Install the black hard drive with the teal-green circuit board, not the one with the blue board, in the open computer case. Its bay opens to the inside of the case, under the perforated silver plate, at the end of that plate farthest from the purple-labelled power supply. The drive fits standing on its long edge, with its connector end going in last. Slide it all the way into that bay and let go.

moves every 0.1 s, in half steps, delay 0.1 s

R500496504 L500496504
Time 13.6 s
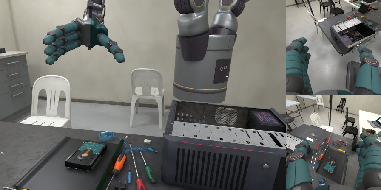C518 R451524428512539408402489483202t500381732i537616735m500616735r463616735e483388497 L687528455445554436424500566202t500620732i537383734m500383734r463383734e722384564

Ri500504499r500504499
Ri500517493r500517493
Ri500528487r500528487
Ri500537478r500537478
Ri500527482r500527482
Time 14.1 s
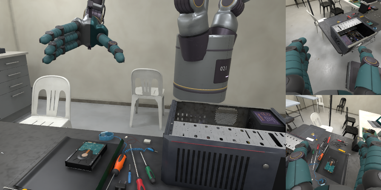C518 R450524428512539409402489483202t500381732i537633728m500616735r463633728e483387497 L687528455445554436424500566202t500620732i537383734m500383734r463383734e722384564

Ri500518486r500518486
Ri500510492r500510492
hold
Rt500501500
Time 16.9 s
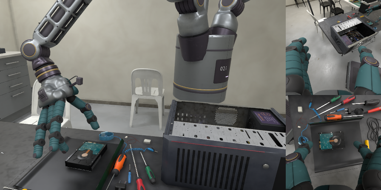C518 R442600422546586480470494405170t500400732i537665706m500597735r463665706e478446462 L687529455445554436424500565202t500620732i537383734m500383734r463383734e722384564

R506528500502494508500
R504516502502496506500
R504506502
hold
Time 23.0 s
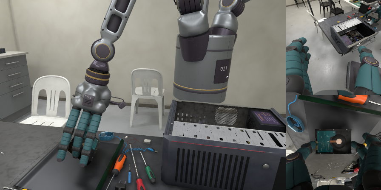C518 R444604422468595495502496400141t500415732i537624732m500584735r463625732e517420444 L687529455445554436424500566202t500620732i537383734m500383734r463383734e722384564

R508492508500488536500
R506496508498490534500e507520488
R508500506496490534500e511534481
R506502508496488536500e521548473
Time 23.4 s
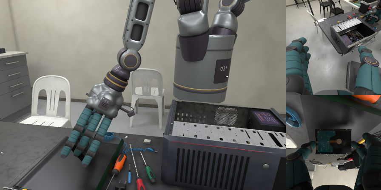C518 R444603423445583490511496401141t500415732i537624732m500584735r463625732e518423442 L687528455445554436424500565202t500620732i537383734m500383734r463383734e722384564

R508502506496488536500
R508500506496488534500
R506502506496490536500
R504502506496490536500
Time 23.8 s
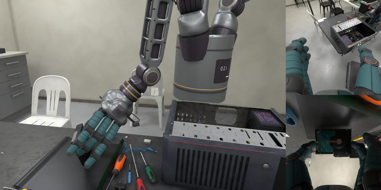C518 R445604424427566482521497402141t500415732i537624732m500584735r463625732e526436435 L687529455445554436424500565202t500620732i537383734m500383734r463383734e722384564

R506502506496490532500
R504500506498492528500
R502498506497494520500
R502496504499496514500
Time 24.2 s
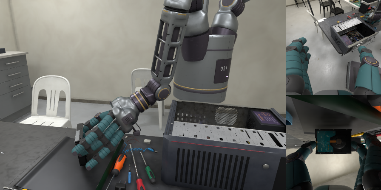C518 R445605424417551476527499404141t500415732i537624732m500584735r463625732e534449431 L687529455445554436424500565202t500620732i537383734m500383734r463383734e722384564

hold
R502496504
hold
hold
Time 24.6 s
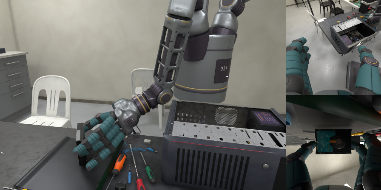C518 R445605424415547475528500404141t500415732i537624732m500584735r463625732e537454429 L687529455445554436424500565202t500620732i537383734m500383734r463383734e722384564

hold
R500498502498500502500e496510500
R502500502498500504500
R502504504498500504500
R500502502498500504500
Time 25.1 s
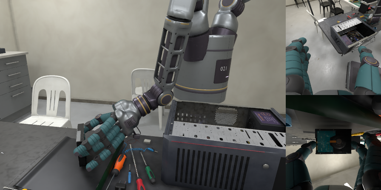C518 R445606424415546475528500404141t500415732i537624732m500584735r463625732e537457429 L687529455445554436424500566202t500620732i537383734m500383734r463383734e722384564

R500502504
R502502504500500502500
R502502504
R500502502
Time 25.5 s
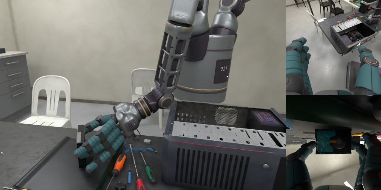C518 R445608424414544475528500404141t500415732i537624732m500584735r463625732e538460429 L687529455445554436424500566202t500620732i537383734m500383734r463383734e722384564

R500502502
R500494502
hold
hold
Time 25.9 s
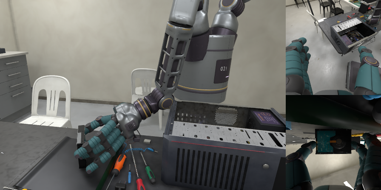C518 R445608424414544475528500404141t500415732i537624732m500584735r463625732e538460429 L687529455445554436424500566202t500620732i537383734m500383734r463383734e722384564

R500494504
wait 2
R500496502t500516500m500474500
Rt500506501m500490501
Rt500499500m500501500
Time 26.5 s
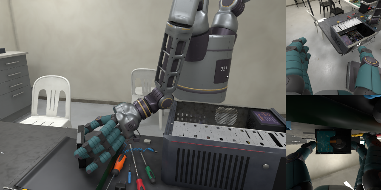C518 R445608424414544475528501404142t500414732i537624732m500584735r463625732e538460429 L687529455445554436424500566202t500620732i537383734m500383734r463383734e722384564

Rt500499500m500501500
Rt500499500m500502500
Rt500498500m500502500
Rt500494501i500505498m500506500r500505498
Rt500486501i500520490m500512500r500521489
Rt500486500i500522488r500526485
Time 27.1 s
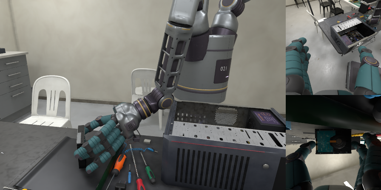C518 R445608424414544475528500404158t500406733i537631729m500592735r463632729e538460429 L687529455445554436424500566202t500620732i537383734m500383734r463383734e722384564

Rt500491499i500522487m500506499r500522486
Rt500497499i500520485m500502499r500518486
R500490502t500500499i500516488r500514489
R500482502498502498500i500510491r500510492
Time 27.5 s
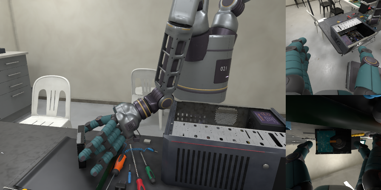C518 R445607424414544475528500404173t500398732i537659711m500598735r463659711e538459429 L687529455445554436424500566202t500620732i537383734m500383734r463383734e722384564

R500468502496504496500i500505496r500505496
R500456502494506494500t500501500i500501499m500498500
R500448502491510490500t500507500m500492500
R498446502489514487500t500512500m500488500
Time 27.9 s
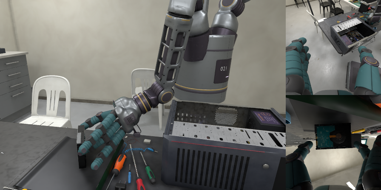C518 R445601424415546476525496403170t500399732i537662709m500597735r463664707e537453430 L687529455445554437425500566202t500620732i537383734m500383734r463383734e722384564

R496452500487516485500m500488500
R496462500485518483500t500508500m500488500e465428524
R496472500483522479500t500505500m500488500
R494480500483524477500t500505500m500488500
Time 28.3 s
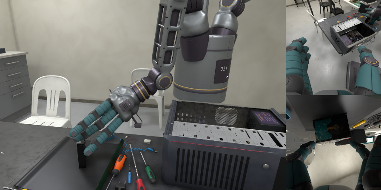C518 R445592424419555482509482402141t500411732i537662709m500580734r463664707e529433435 L687529455445554437425500566202t500620732i537383734m500383734r463383734e722384564

R494484500481524477500t500507500m500488500
R494484500481524477500t500509500m500488500
R494482502481524475500t500510500m500488500
R494484502481522475500t500510500m500488500
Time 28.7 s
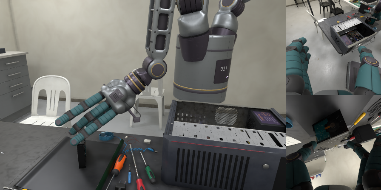C518 R444591424425565487490470405121t500418732i537662709m500567734r463664707e524425440 L687529455445554437425500566202t500620732i537383734m500383734r463383734e722384564

R494484502479522475500t500510500m500488500
R494484502479522475500t500509500m500488500
R494486502481522475500t500509500m500488500e456460540
R494490502481522475500t500512500m500488500e456466540
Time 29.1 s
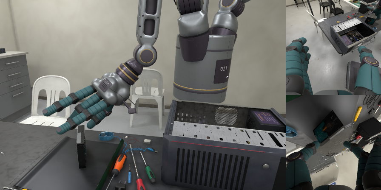C518 R444589424436576489465459416093t500430732i537662709m500551735r463664707e513412450 L687529455445554437425500566202t500620732i537383734m500383734r463383734e722384564

R494492502481522475500t500512500m500488500e458472538
R494494502479522475500t500512500m500489500e458476538
R494494502479522475500t500512500m500495500
R494496504479522475500t500512500m500496500
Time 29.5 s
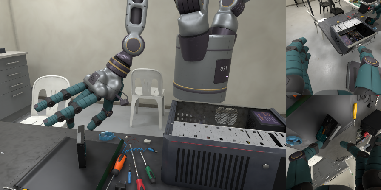C518 R443588424446583488446455429068t500442732i537662709m500539734r463664707e507408456 L687529455445554437425500566202t500620732i537383734m500383734r463383734e722384564

R494496504479522475500t500512500
R492498502479522475500t500512500
R492498504479522475500t500501500m500498500
R494498504479522475500t500506498i500499500m500489497r500497503
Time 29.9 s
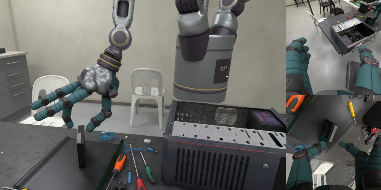C518 R442589424458589484428456447052t500456732i537662709m500536734r463664707e498404464 L687529455445554437425500566202t500620732i537383734m500383734r463383734e722384564

R494496504479522475500t500504500i500502498m500500501r500500499
R494498506479520477500m500502501r500501499
R494498504481518479500t500503501
R494498504483516481500t500503500i500506494m500502500
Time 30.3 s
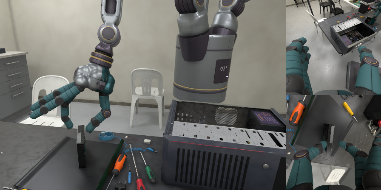C518 R442590424471593476412464468047t500460732i537660710m500534735r463664706e483403479 L687529455445554437425500566202t500620732i537383734m500383734r463383734e722384564

R496498502487510487500t500502500
R498498504492506492500i500505495
R500498502494502496500i500504496
Ri500504496
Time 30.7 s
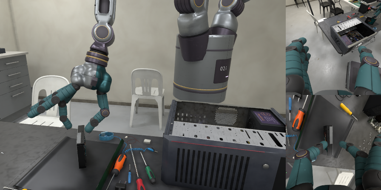C518 R441590424475593472408468476046t500461732i537660711m500535735r463665706e477404486 L687529455445554437425500566202t500620732i537383734m500383734r463383734e722384564

R500498504
Ri500504496
Ri500504496
Ri500504496
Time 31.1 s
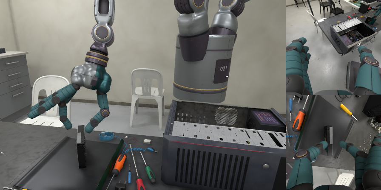C518 R441590424475593472408468475046t500461732i537658712m500535735r463665706e476405487 L687529455445554437424500566202t500620732i537383734m500383734r463383734e722384564

Ri500507494m500499500
R504498504t500501500i500504496
R508502504500502498500t500502500i500507494m500498500
R510510501t500505500m500496500
R508516502t500504499i500501499m500494498r500498502
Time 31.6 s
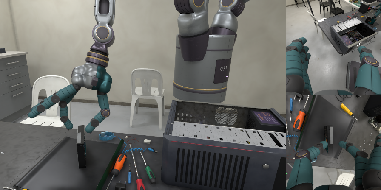C518 R442590424476593472408469476044t500462732i537661709m500534735r463665706e476405487 L687529455445554436424500566202t500620732i537383734m500383734r463383734e722384564

R504524502t500501500i500500499m500499500r500499500e484528497
R502526502t500502499i500500499m500496499r500499501e480532499
R502520504t500507498i500499500m500489497r500495504
R500510502t500501500i500506495m500499500r500501499
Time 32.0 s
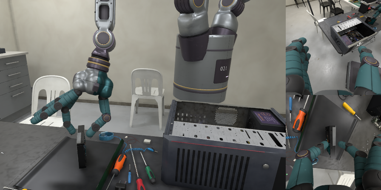C518 R443597424476593472408469476035t500466731i537657713m500529734r463663707e472411486 L687529455445554437424500566202t500620732i537383734m500383734r463383734e722384564

Rt500504499i500505496m500495499r500496503
R502498502t500498502i500506494m500507503r500504497
Rt500498501i500504496m500507502
Ri500505495
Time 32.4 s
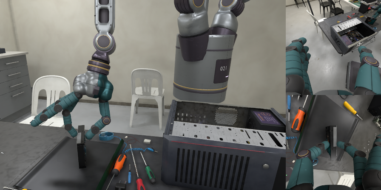C518 R443598424476593472408469476032t500468731i537659711m500528734r463663707e472412486 L687529455445554436424500566202t500620732i537383734m500383734r463383734e722384564

Ri500504496m500502500
Ri500504496m500499500
Rt500502500i500506495m500497499
Ri500507494m500496499r500501499
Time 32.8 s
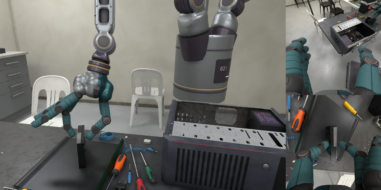C518 R443598424476593472408469476037t500467732i537657713m500532735r463663708e472412486 L687529455445554436424500566202t500620732i537383734m500383734r463383734e722384564

Rt500506498i500503497m500491497r500497502
R500498504t500501500i500504496m500499500r500501499
Rt500504499i500500499m500494499r500500499
Rt500508498i500492506m500488496r500499500
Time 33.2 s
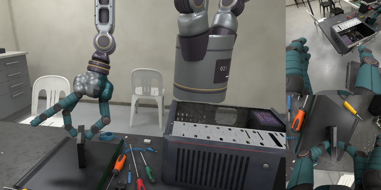C518 R443598424476593472408469476028t500470731i537661709m500526733r463658712e472412486 L687529455445554436424500566202t500620732i537383734m500383734r463383734e722384564

Rt500515495i500490508m500477491r500494505
Rt500516494i500490508m500477490r500493505
Rt500517494i500490507m500477491r500494504
R500494502i500489507r500495504
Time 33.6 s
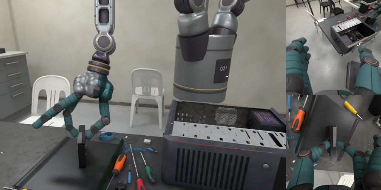C518 R443598424476593472408469476021t500473730i537653715m500522732r463649719e471412486 L687529455445554436424500566202t500620732i537383734m500383734r463383734e722384564

Ri500489507r500499501
Ri500489507
Ri500489506
Ri500489506r500499500
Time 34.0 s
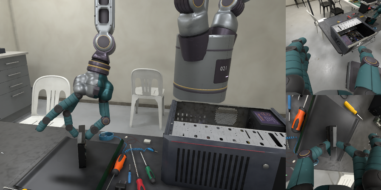C518 R443598424476593472408469476021t500473730i537638725m500523732r463643724e472412486 L687529455445554436424500566202t500620732i537383734m500383734r463383734e722384564

Ri500489506
hold
hold
hold
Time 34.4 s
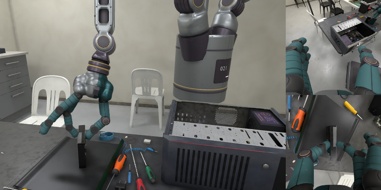C518 R443598424476593472408469476021t500473730i537626731m500523732r463635729e472412486 L687529455445554436424500566202t500620732i537383734m500383734r463383734e722384564

R500490502
R500486502
R500482502
R502484504
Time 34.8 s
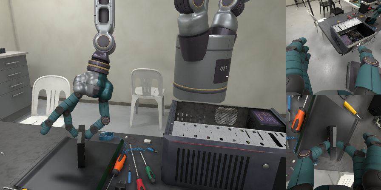C518 R443597424476593472408469476021t500473731i537625732m500522732r463634729e472411486 L687529455445554436424500566202t500620732i537383734m500383734r463383734e722384564

R502488504
R502490504
Ri500499500r500508495
hold
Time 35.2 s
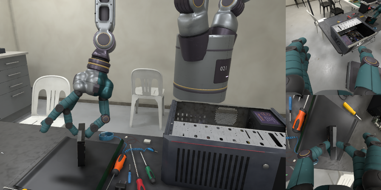C518 R443596424476593472408469476021t500473731i537625732m500522732r463634729e473410486 L687529455445554436424500566202t500620732i537383734m500383734r463383734e722384564

hold
hold
hold
R500496504
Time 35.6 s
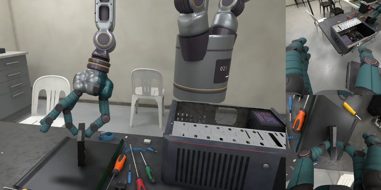C518 R443596424476593472408469476021t500473731i537624732m500522732r463638727e473410486 L687529455445554436424500566202t500620732i537383734m500383734r463383734e722384564

hold
hold
hold
R504486504
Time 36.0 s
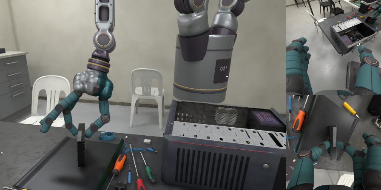C518 R443596424476593472408469476021t500473731i537624732m500522732r463638727e473410486 L687529455445554436424500566202t500620732i537383734m500383734r463383734e722384564

R508478504
R514468503
R520458505500502500500
R532448508500504500500
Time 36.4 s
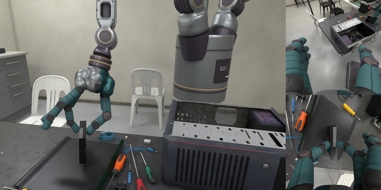C518 R445592424476593472408469476021t500473731i537624732m500522732r463638727e474407487 L687529455445554436424500566202t500620732i537383734m500383734r463383734e722384564

R545442510500506500500
R557440511500510498500
R569438512500514498500
R579440514502518498500e558446491
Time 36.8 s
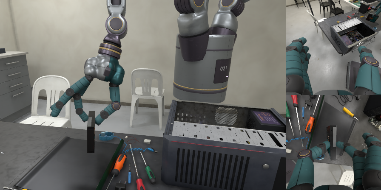C518 R457579425474593473406469484021t500473731i537624732m500522732r463638727e485393487 L687529455445554436424500565202t500620732i537383734m500383734r463383734e722384564

R585444515502520496500e558452491
R587448515502520496500e560456491
R589450515500520496500e560458493
R591450517502520496500e558460495
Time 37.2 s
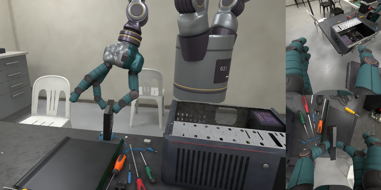C518 R473570427472593476405470496021t500473731i537624732m500522732r463638727e493385487 L687529455445554436424500566202t500620732i537383734m500383734r463383734e722384564

R591448517502520496500e554460499
R591448515502520496500e552464501
R591450515502520496500e548468505
R591452515502520496500
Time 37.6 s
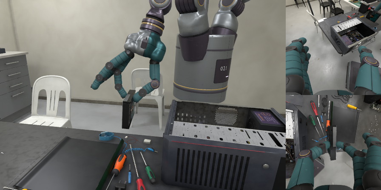C518 R491559430470593481405472512021t500473731i537624732m500522732r463638727e504376488 L687529455445554436424500565202t500620732i537383734m500383734r463383734e722384564

R591452515500520496500
R589458515500518496500
R589466515502514496500
R587476513502510496500
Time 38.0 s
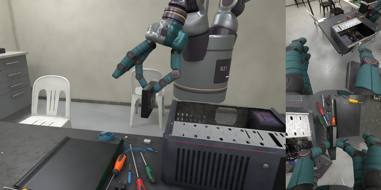C518 R510551433469594484407473526021t500473731i537624732m500522732r463638727e513369491 L687529455445554436424500566202t500620732i537383734m500383734r463383734e722384564

R585484513502508498500t500517493m500479492
R585492515502504498500
R585498515
R577502514500500498500
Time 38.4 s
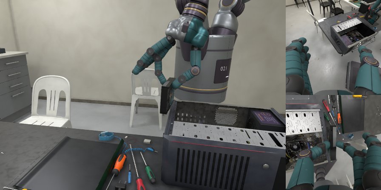C518 R530549436468594487408474530021t500473731i537624732m500522732r463638727e519369487 L687529455445554436424500565202t500620732i537383734m500383734r463383734e722384564

R567502512e504520466
R557502511e502520472
R545500510
R530498508
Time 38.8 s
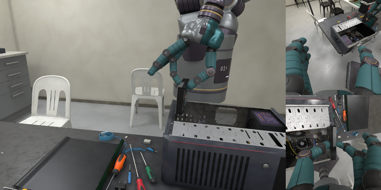C518 R542550438468594487409473530021t500473731i537624732m500522732r463638727e521373481 L687529455445554436424500565202t500620732i537383734m500383734r463383734e722384564

R518496505
R510496503
hold
R500494504
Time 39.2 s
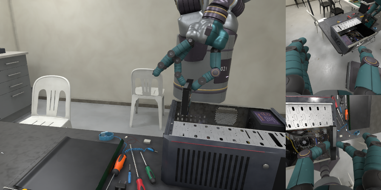C518 R545550438469594487408474530021t500473731i537624732m500522732r463638727e521373479 L687529455445554436424500565202t500620732i537383734m500383734r463383734e722384564

R500494504500500498500
hold
hold
R500500504
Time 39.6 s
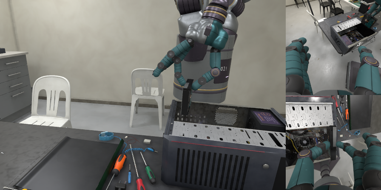C518 R545550438470594487408475530021t500473731i537624732m500522732r463638727e521373480 L687529455445554436424500566202t500620732i537383734m500383734r463383734e722384564

R500508506
R500524508498502500500
R502536508
R502546506498502498500
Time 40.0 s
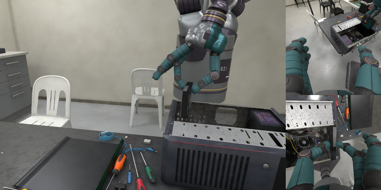C518 R545556439470594487408475531021t500473731i537624732m500522732r463638727e520377474 L687529455445554436424500565202t500620732i537383734m500383734r463383734e722384564

R500552506
R500556506500502498500
R500556504e485564447
R502550502
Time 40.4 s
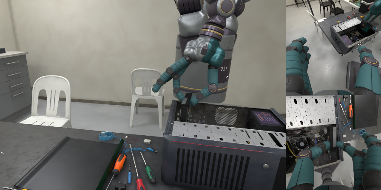C518 R545569439470595487409476532021t500473731i537624732m500522732r463638727e518389464 L687529455445554436424500565202t500620732i537383734m500383734r463383734e722384564

R500546502
R500538502
R498530500
R498520500
